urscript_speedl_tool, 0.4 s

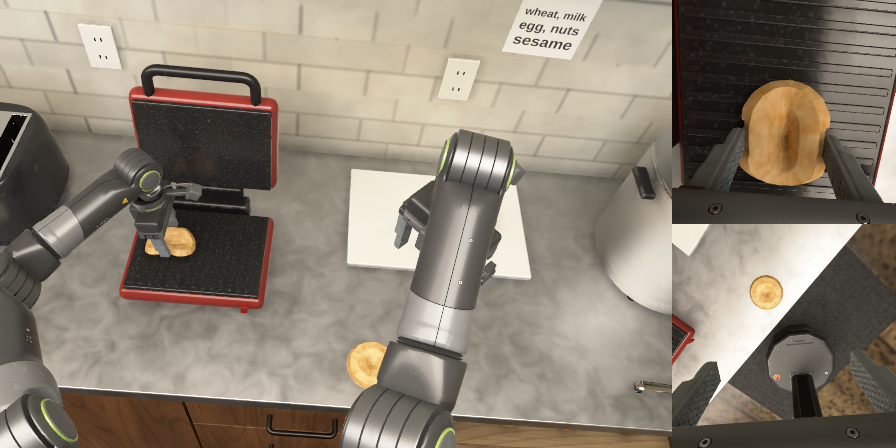R 183 671 411, 0 100 0, 67 0 -74, 110. L -271 1041 688, 10 99 0, -5 0 -100, 65. Camera 1137, 6 81 58, 100 -8 0

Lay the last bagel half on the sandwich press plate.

speedl(in_tool([0.000, 0.000, 0.000, 0.00, 0.00, 0.00]), a=5) # right
rq_move(0) # right
speedl(in_tool([0.072, 0.032, -0.055, -0.02, 0.04, 0.04]), a=5) # left
rq_move(43) # left
